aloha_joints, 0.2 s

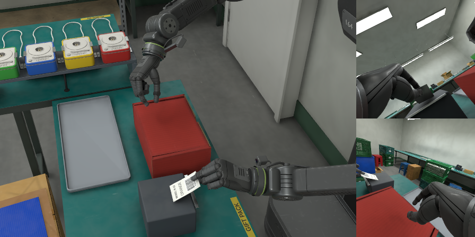R joints 79 24 -87 56 110 -35 2, 691 -50 137, -8 49 -87, 92 37 13, 9, tips 12 24 104, 13 54 105, 5 37 62, -8 34 56, -18 32 50. L joints 61 51 -96 86 -72 -47 156, 657 222 112, 84 -30 -45, -47 2 -88, 0, tips 13 -32 104, 14 -40 105, 5 -37 54, -9 -33 49, -18 -34 44. Torso joints 707. Base. Camera 878 851 852, -21 -73 -65, -96 29 -1
[1.058, 0.887, -1.675, 1.495, -1.254, -0.813, 2.714, 0.00, 0.013, -0.032, 0.104, 0.014, -0.040, 0.105, 0.005, -0.037, 0.054, -0.009, -0.033, 0.049, -0.018, -0.034, 0.044, 1.376, 0.427, -1.518, 0.978, 1.917, -0.618, 0.040, 0.11, 0.012, 0.024, 0.104, 0.013, 0.054, 0.105, 0.005, 0.037, 0.062, -0.008, 0.034, 0.056, -0.018, 0.032, 0.050, 0.707, 0.000, 0.000, 0.000]

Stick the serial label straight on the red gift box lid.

[1.106, 0.920, -1.680, 1.557, -1.196, -0.791, 2.665, 0.00, 0.014, -0.043, 0.100, 0.016, -0.030, 0.100, 0.005, -0.038, 0.052, -0.008, -0.034, 0.048, -0.018, -0.034, 0.044, 1.376, 0.429, -1.519, 0.983, 1.915, -0.616, 0.043, 0.11, 0.013, 0.024, 0.104, 0.013, 0.054, 0.106, 0.005, 0.037, 0.062, -0.008, 0.034, 0.056, -0.018, 0.032, 0.050, 0.707, 0.000, 0.000, 0.000]
